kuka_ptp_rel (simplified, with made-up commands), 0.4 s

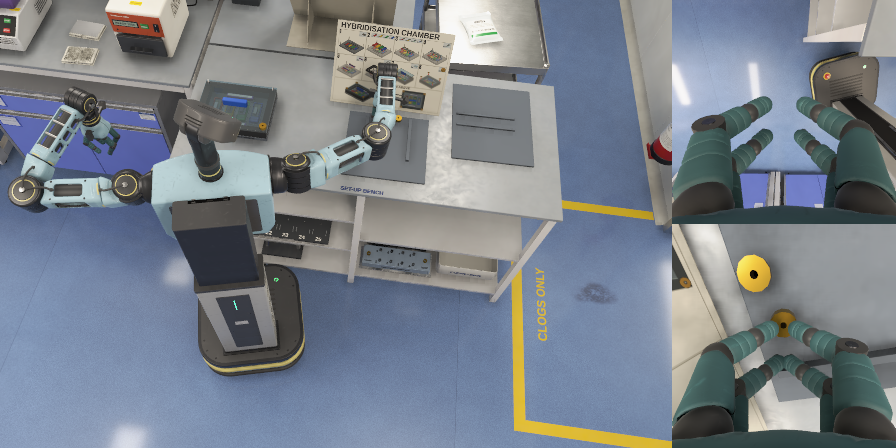R joints 72 71 -72 60 -96 88 13, 474 -576 35, 0 0 -100, -91 43 0, 8, tips 19 -12 130, 19 12 130, -19 6 128, -19 -6 128. L joints 115 95 -98 127 -81 105 -71, 336 370 161, 0 0 -100, -26 -97 0, 21, tips 19 19 131, 19 -19 131, -19 -19 131, -19 18 131. Torso joints 662. Base. Camera -847 -199 1660, 48 -8 -88, -12 -99 3

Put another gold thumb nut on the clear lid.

R: PTP_REL {A1 4.06, A2 0.58, A3 1.39, A4 1.13, A5 -1.36, A6 5.40, A7 -0.61}
R: GRIP(0.0)
L: PTP_REL {A1 0.02, A2 0.15, A3 0.02, A4 0.09, A5 -0.01, A6 0.02, A7 -0.06}
L: GRIP(21.4)
